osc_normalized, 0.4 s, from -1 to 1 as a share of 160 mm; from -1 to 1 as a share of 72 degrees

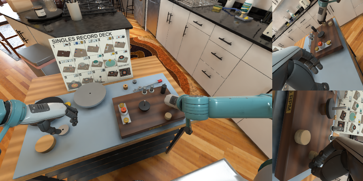R 406 -319 76, 23 -63 -74, 82 53 -19, 0, tips 13 41 122, 24 46 124, 7 58 128. L 387 151 173, 1 0 -100, -42 91 0, 34, tips 15 -22 124, 24 -71 125, 6 -71 125. Base. Head -18 49. Camera 143 -24 560, 63 -20 -75, -30 -95 0

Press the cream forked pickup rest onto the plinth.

[-0.002, 0.006, 0.014, 0.030, -0.009, -0.001, 1.00, 0.000, 0.000, 0.000, 0.000, 0.000, 0.000, 0.000, 0.000, 0.000, 0.000, 0.000, 0.000, 0.000, 0.000, 0.000, 0.29, 0.000, 0.000, 0.000, 0.000, 0.000, 0.000, 0.000, 0.000, 0.000, 0.000, 0.000, 0.000, 0.000, 0.000]
